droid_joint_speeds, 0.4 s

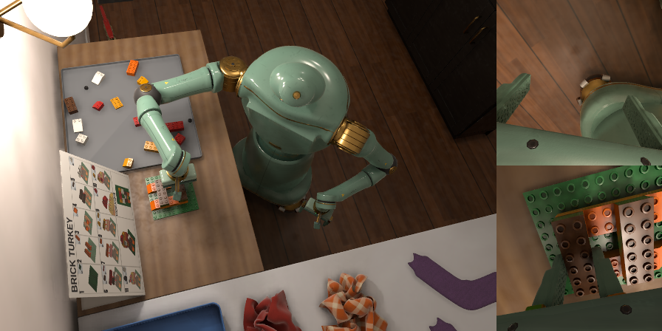R joints 116 40 -81 99 -130 126 -30, 578 -192 849, 0 0 -100, 71 -70 0, 30. L joints -13 38 -12 129 53 -101 62, 285 292 495, 1 0 -100, -1 -100 0, 110. Torso joints 106. Base. Camera 962 141 2122, -41 -12 -90, -48 87 11

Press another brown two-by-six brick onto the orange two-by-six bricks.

[-0.07, 0.01, 0.00, 0.02, -0.02, -0.06, 0.04, 1.00, 0.01, 0.00, 0.00, 0.00, 0.00, -0.01, 0.00, 0.00, -0.001, 0.000, 0.000, 0.000]
